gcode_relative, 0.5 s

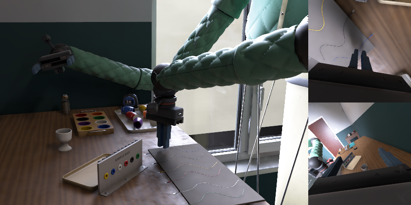R 859 -305 244, 38 92 -7, 89 -38 -23, 110. L 598 11 29, 3 1 -100, 39 -92 0, 11. Camera 1098 892 431, -45 -85 -26, -88 47 1

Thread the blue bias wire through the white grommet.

T1 G91 G1 X-0.5 Y0.1 Z0.4
T2 G91 G1 X0.6 Y0.2 Z-12.1 A-0.1 B0.9 C0.0 S10.7
